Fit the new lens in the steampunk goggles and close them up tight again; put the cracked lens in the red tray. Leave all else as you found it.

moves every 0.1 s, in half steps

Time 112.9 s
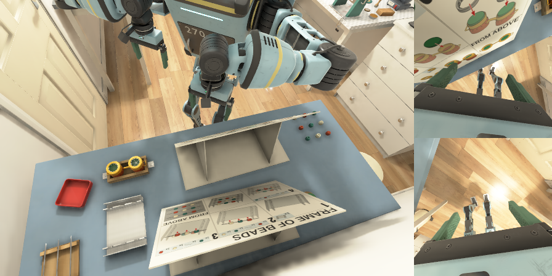C560 R452631411499600501410499543110e384587444 L508630349500600500409500542110e585585354

hold
R494498494498498501500 L504500507
R486496486496496501500 L511498517
R468490471489490502500 L523494535
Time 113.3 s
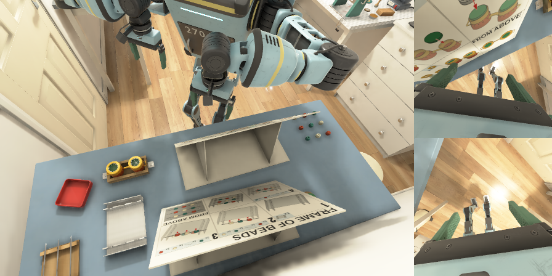C560 R450631409499600498408500540110e383587445 L510629352499600500409500542110e586585354

R449484452482484505500 L538492557
R434478441477480506500 L548490569
R426476432476478507500 L553490576
R425474427476478507500e481500539 L549490571e543490514
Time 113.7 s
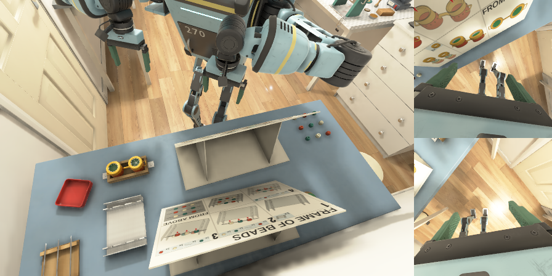C560 R435626395497598481403502525110e379588452 L521627367499600499409500542110e595585357

R426474429476478507500 L542492559e534488516
R435478438476480507500 L529494543e524492511
R447482449480484506500 L519498528
R460486462486488504500 L509498513
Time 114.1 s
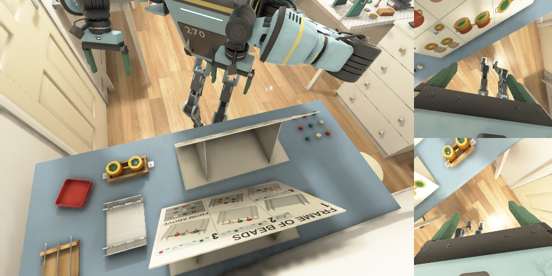C560 R421621383496594466401500511110e376589458 L526626376499600499409500542110e601583360

R476490475491492501500
R488496489496496501500 L501500502
hold
hold
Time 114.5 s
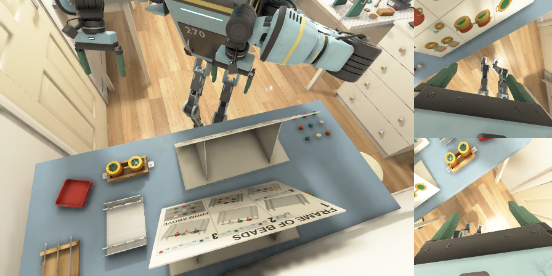C560 R419621380497593463400500508110e376590460 L526626376500600500409500542110e601583360

R502500499
hold
hold
R502500499
hold
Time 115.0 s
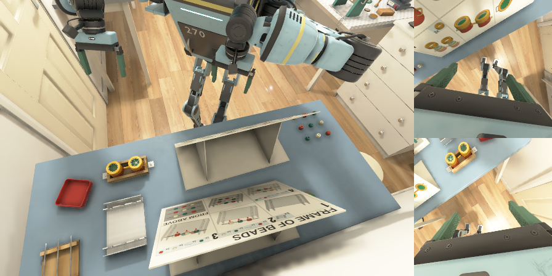C560 R419621380497593463400500508110e376590459 L526626376500600500409500542110e601583360

hold
hold
B500501501
B499505502
B499511504
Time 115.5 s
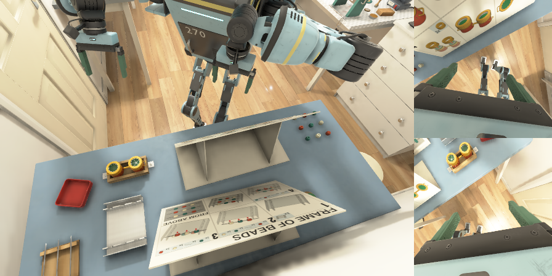C560 R421621379497593463400500508110e377590459 L528626376500600500409500542110e602583360

B498516507
B498520509
B497524511
B497528513
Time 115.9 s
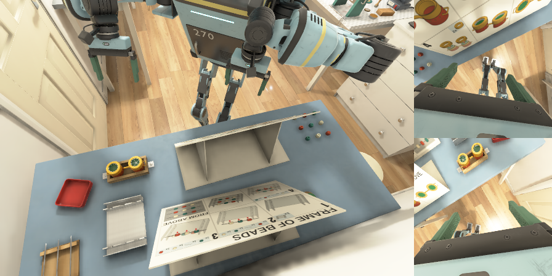C560 R433621373499593463400500505110e386590452 L540626373500600500408500539110e613583359

B496531514
B496533515
B496535515
B496536516
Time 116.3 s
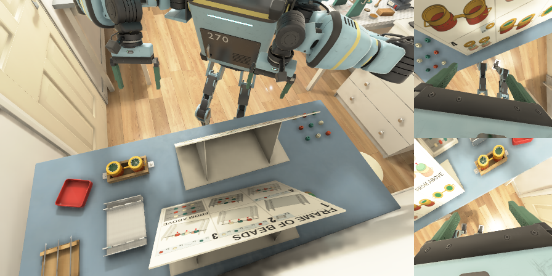C560 R452621365500593463400500500110e401590442 L560626370500600500406500535110e633583359

B496536516
B495535516
B495533515
B496531514
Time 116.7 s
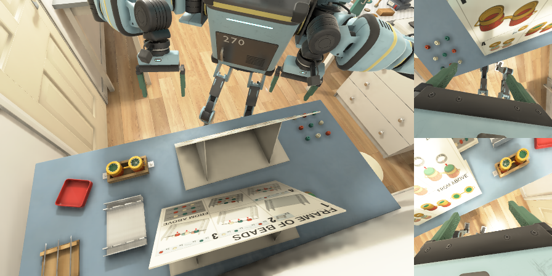C560 R473620357502593463400500495110e418590431 L580626367500600500405500530110e653583361

B497529513
B497526512
B498522510
L498500501 B498517508
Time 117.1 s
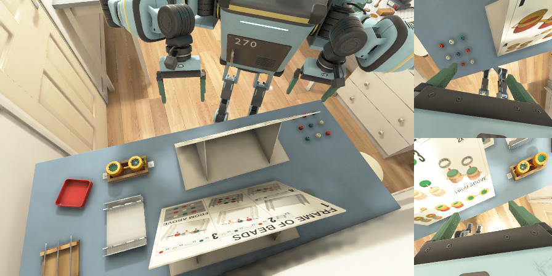C560 R488620352503593463400500492110e431590424 L594626366499600500404500527110e668583362

B498512506
B499508503
hold
hold
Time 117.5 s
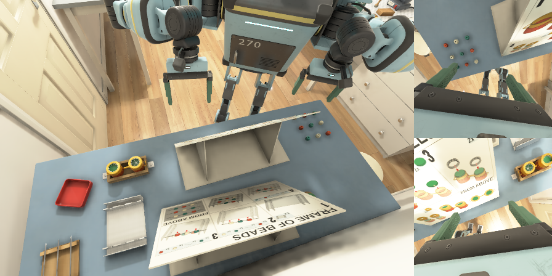C560 R491620351503593463400500491110e435590422 L597626366500600500404500526110e673583362

hold
hold
hold
L503500498500500500497
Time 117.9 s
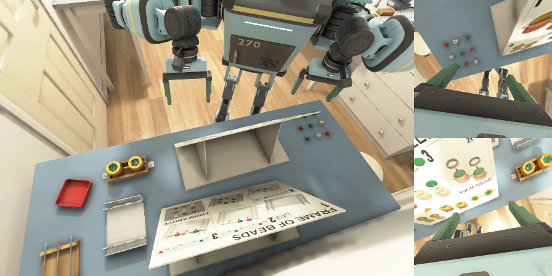C560 R491621351503593463400500491110e435590422 L597626366500600500404500526110e673583362

L508502490500498500500
L514504478500494500491
L531506456500488500500
L544508437500484500489
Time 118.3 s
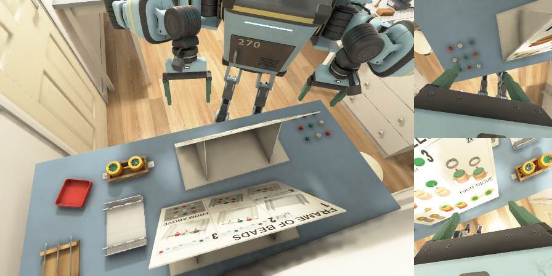C560 R491621351504593463400500491110e435590422 L602627358500600500402500520091e677585364

L554510423500482500500
L557512416500480500488
L554514411500478500500
L549518407499476498487e514506510
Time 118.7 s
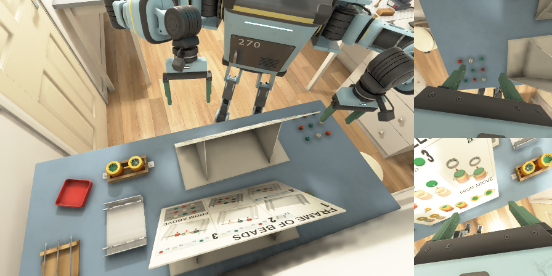C560 R491621351503593463400500491110e435590422 L614630340499600501400499504068e684590369

L541524406499476498500
L530530404499474498490
L515540404499476498500
L502546405497478499500
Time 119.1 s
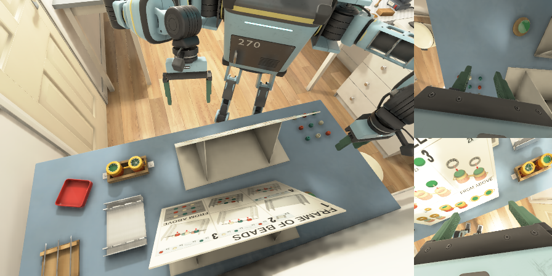C560 R491621351503593463400500491110e435590422 L620637318500600501401500485051e681592366

L485550409497480499500
L470554415497484499500
L455558422498488501500e427514455
L445560428498490501497
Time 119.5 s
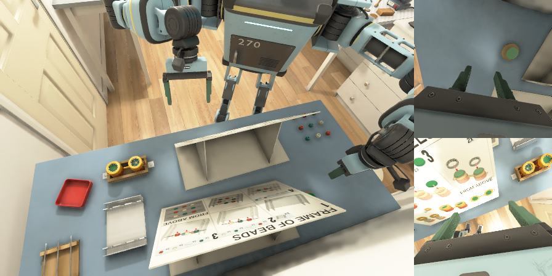C560 R491620351503593463400500491110e435590422 L613650300500600501403500474051e668595358

L439558437497490499500
L437558446497490499500
L444548456497492499500
L453538466498494501500
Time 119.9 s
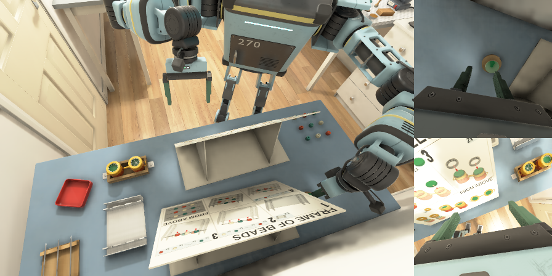C560 R491621351503593463400500491110e435590422 L601661289500600501406501467048e650601350

L466524477498496501500
L479514487
hold
L497502499
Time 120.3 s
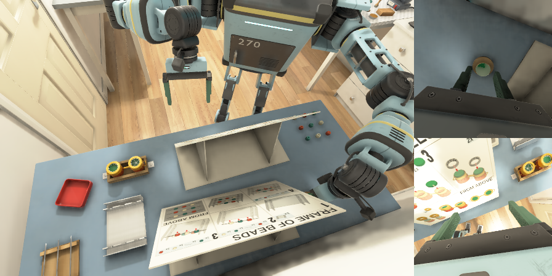C560 R491621351503593463400500491110e435590422 L598664287500600500406500466048e643603349

hold
hold
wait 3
L500510500
L498518501
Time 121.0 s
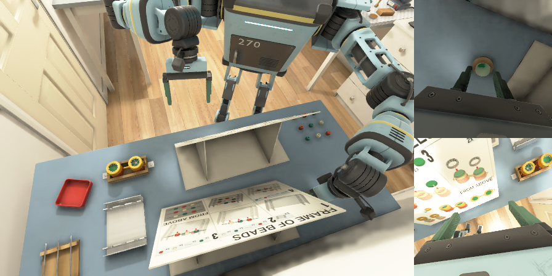C560 R491621351503593463400500491110e435590422 L598665287500600500406500466048e643603349

L498520501
L500516500500498500497
L501510502
L501502502500496500497
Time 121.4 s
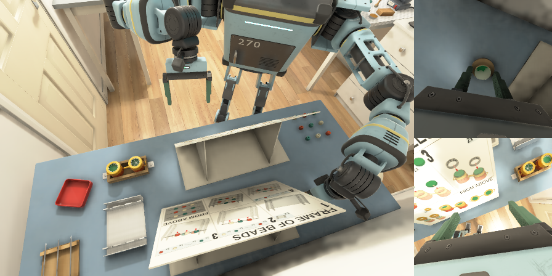C560 R491621351503593463400500491110e435590422 L598668287500600500406500465045e642605349

L500500500
L500500500500498500497
L500500500500500500500
L500500500500500500497
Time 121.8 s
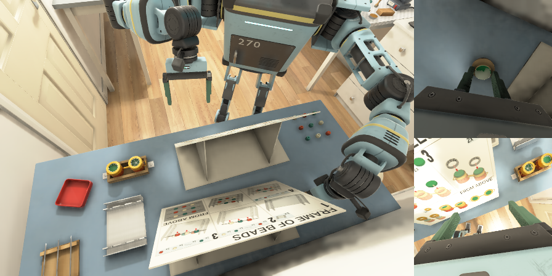C560 R491621351503593463400500491110e435590422 L598668287500600500407500464039e643605349

hold
L500500500500500500497
hold
L500500500500500500497
hold
L500498500500500500497
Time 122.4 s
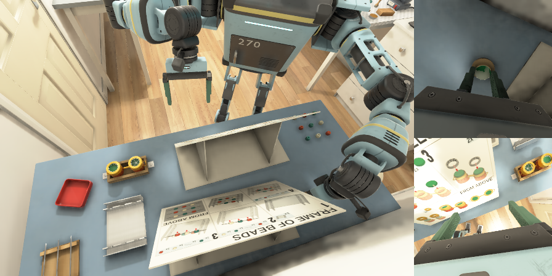C560 R491621351503593463400500491110e435590422 L598668287500600500407500464034e643605349

R504500502502504499500 L500488500
R508502504503508498494 L501474502
R514502507505516497500 L509452511
R521504510508524497493 L520438523500502500500
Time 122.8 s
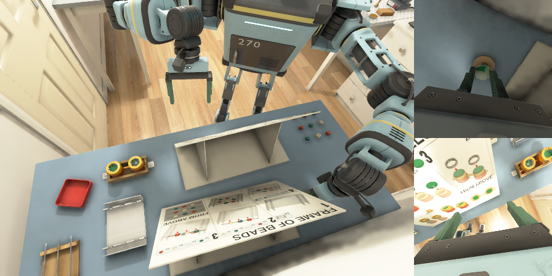C560 R492621352502594465400502498104e436589421 L598662288500600500407500464034e645602349

R527504511509528496500 L539442544500504500500
R529506512511532495494 L554452563500506500500
R530506513511534495500 L560458573
R532504515511534495494 L559460574503504501500
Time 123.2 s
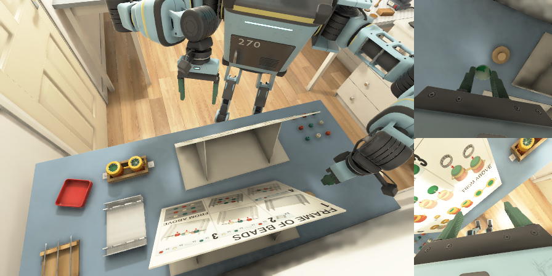C560 R499622355498596472403504522092e440588414 L609651300500600499406500467034e663597355

R529504514510532493500 L554462577503506501500e580480545
R529504514510532493494 L547462582503506501500
R529506514513532494500 L535462589502506499500
R530504513513532494494 L523464593502508499500
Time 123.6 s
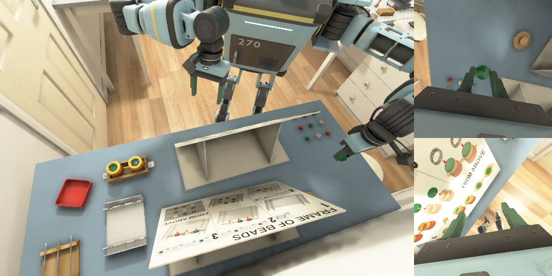C560 R505623358496598481412506546080e445587409 L619642318500600499404500471034e680593366

R530504513511534495500 L508468595503512501500
R530504513511532495494 L492470597503514501500
R532504515510532493500 L478472596502514499500
R530504513510534493495e518492483 L469476595502512499500e507482510
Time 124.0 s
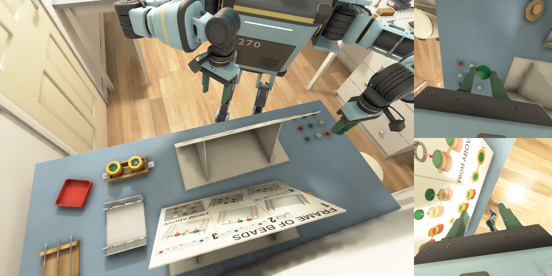C560 R512624361497599490427504568068e449586404 L618635340500600499402500480034e687592372

R530506513511532495500 L465480593503512501500
R529504512511528495496 L466480585501512502500
R524504511508524494500 L471484572501510502500
R517502508505520497500 L476488557503506501500
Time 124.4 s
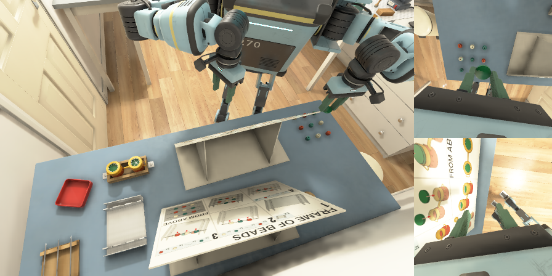C560 R518625364499600498444501583059e453585401 L612631358500600499401500489034e686589372

R513502506503514498500 L482490538503504501500
R509502503503508498500 L491494523
L495498511502502499500
hold
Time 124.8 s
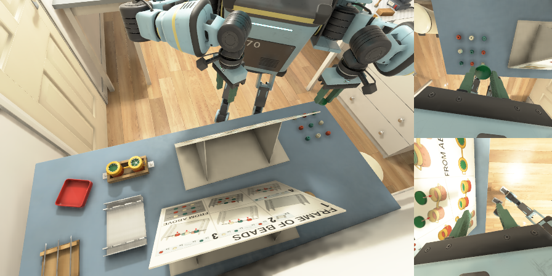C560 R520625365500600500450500587059e454585400 L609630364500600500400500491034e685587371

hold
hold
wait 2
R498500501
hold
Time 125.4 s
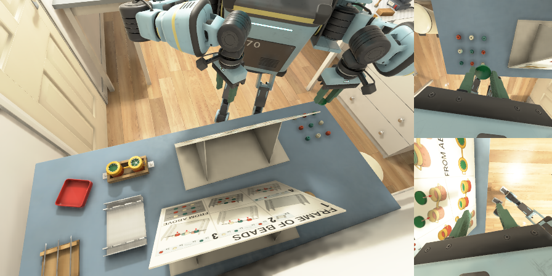C560 R520625365500600500450500586059e454586400 L609630364500600500400500491034e684587370

R498498501
hold
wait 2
B500499500
B501497500
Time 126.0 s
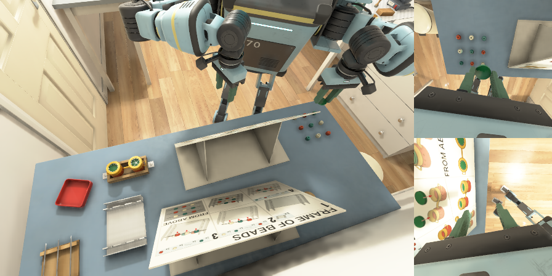C560 R520625365500600500450500586059e454585400 L609630364500600500400500491034e684587370

B502494501
B503491502
B504487502
B504484502
